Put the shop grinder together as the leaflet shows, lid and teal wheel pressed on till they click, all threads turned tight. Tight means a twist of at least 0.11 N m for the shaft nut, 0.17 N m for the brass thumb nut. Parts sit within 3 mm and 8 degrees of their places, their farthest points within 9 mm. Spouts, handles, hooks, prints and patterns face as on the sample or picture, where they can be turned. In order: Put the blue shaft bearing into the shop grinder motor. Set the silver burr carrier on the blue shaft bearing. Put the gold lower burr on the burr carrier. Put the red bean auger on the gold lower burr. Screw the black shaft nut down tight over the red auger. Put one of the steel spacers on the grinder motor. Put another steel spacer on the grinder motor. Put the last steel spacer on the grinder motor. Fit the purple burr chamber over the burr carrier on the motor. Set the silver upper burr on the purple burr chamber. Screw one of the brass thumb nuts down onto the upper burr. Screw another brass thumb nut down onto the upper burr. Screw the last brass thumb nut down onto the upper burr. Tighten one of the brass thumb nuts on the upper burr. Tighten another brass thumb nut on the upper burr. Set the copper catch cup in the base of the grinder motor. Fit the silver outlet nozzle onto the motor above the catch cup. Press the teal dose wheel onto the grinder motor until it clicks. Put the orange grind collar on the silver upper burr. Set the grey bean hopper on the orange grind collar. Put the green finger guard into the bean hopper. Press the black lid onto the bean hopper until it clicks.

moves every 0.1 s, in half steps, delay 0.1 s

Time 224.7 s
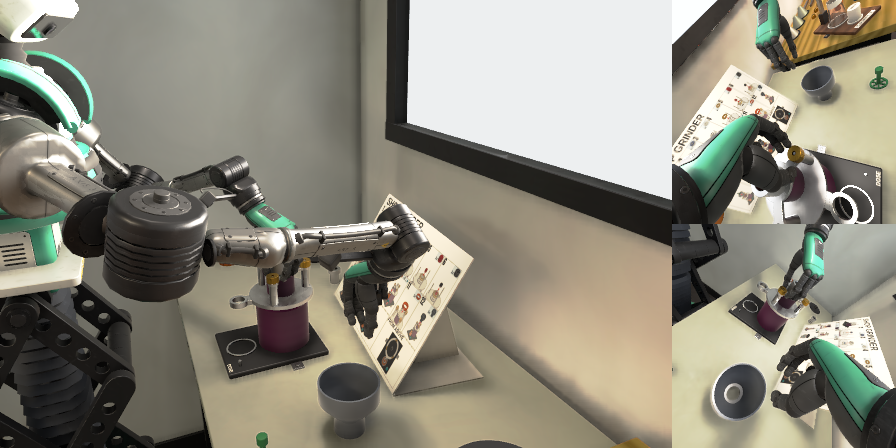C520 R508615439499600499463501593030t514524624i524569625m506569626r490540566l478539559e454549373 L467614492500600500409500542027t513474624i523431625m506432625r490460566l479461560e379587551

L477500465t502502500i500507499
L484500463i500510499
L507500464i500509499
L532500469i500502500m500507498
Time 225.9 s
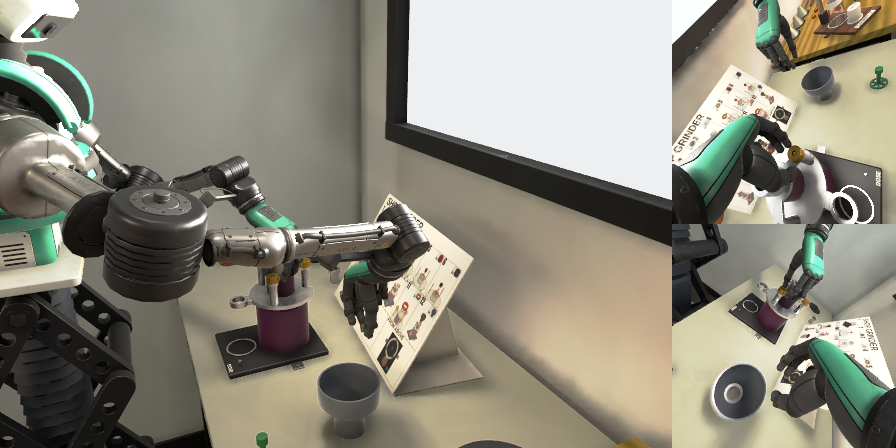C520 R508615439499600499463501593030t514524624i524569625m506569626r490540566l478539559e454549373 L467614492500600500409500542027t514474624i524431625m506432625r490460566l479461560e379587551

L476500464i500507499
L479500463i500509499
L482502474i499508499
Li500502500m501508498
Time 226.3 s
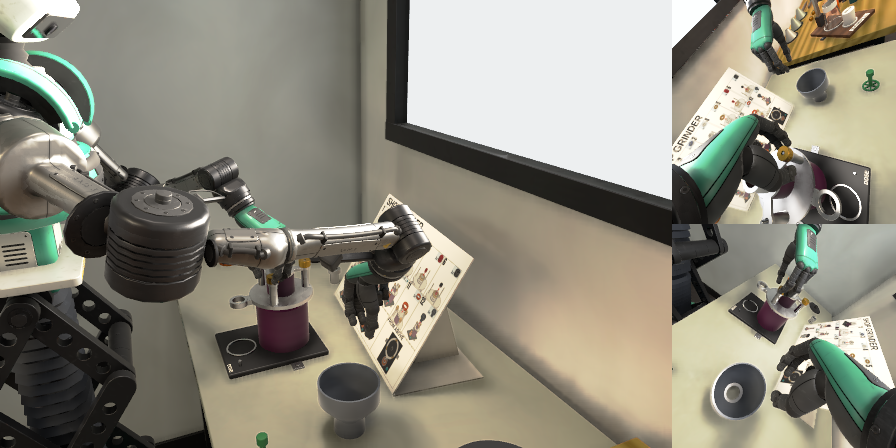C520 R508615439499600499463500593030t514524624i524569625m506569626r490540566l478539559e454549373 L463614487500600500409500541030t514474624i524432625m506425627r490460566l479461560e378589550

Li500499500m500509498
Lm500511497
Lm499512497
Lm499512497
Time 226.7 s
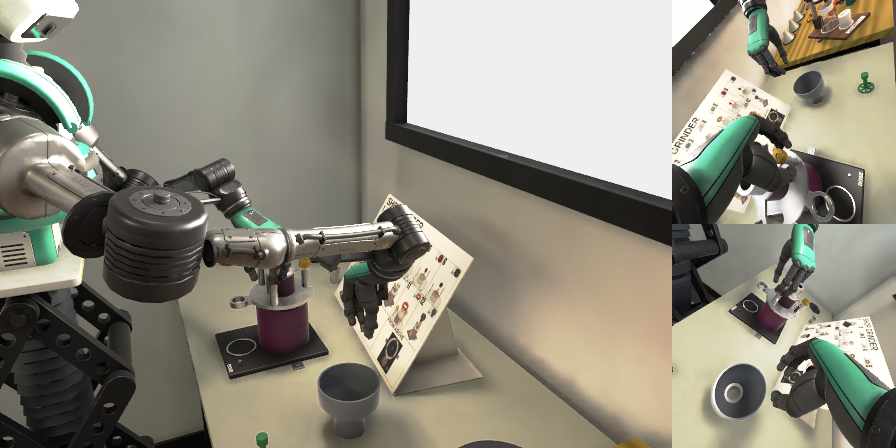C520 R508615439499600499463500593030t514524624i524569625m506569626r490540566l478539559e454549373 L462614485500600500409500542029t514474624i524433625m507426627r490460566l479461560e378589549

Lm499513496
L500500500m499513496
L521500491m499513496
L540500487m499513496
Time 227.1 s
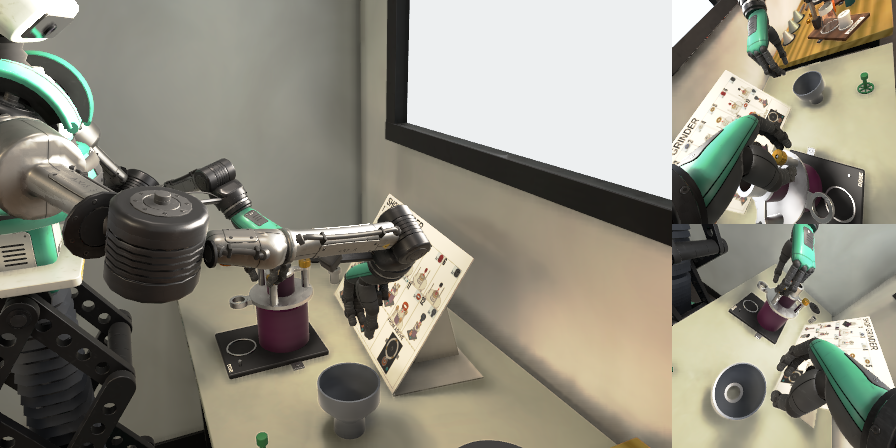C520 R508615439499600499463500593030t514524624i524569625m506569626r490540566l478539559e454549373 L462614485500600500409500542028t514474624i524433625m507429626r490460566l479461560e378589549

L540498500
L526500519m500498500
L519500533m500493502
L516500537m500492502
